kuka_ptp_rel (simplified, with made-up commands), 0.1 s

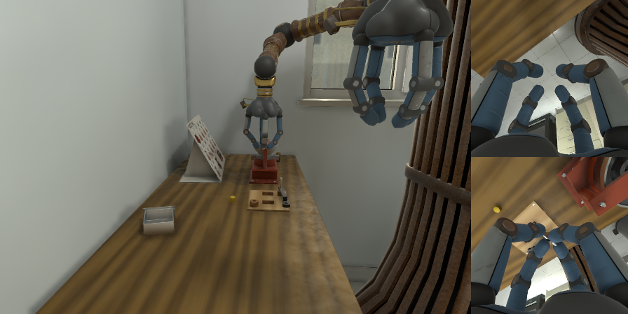R joints 59 84 -119 126 67 -70 -101, 496 -247 182, 0 0 -100, -99 10 0, 26, tips 0 -23 178, 12 0 173, 0 23 178, -13 0 173. L joints -87 -62 98 140 77 -115 132, 413 417 367, 0 0 -100, 0 -100 0, 36, tips 0 28 179, 27 0 179, 0 -27 179, -27 0 179. Torso joints 524. Base. Camera 703 892 420, -9 -97 -24, -100 9 0

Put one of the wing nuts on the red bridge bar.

R: PTP_REL {A1 1.71, A2 2.43, A3 -0.49, A4 0.80, A5 1.45, A6 1.45, A7 -6.59}
R: GRIP(11.3)
L: PTP_REL {A1 -0.03, A2 -0.01, A3 0.04, A4 -0.05, A5 0.03, A6 -0.01, A7 -0.02}
L: GRIP(35.3)
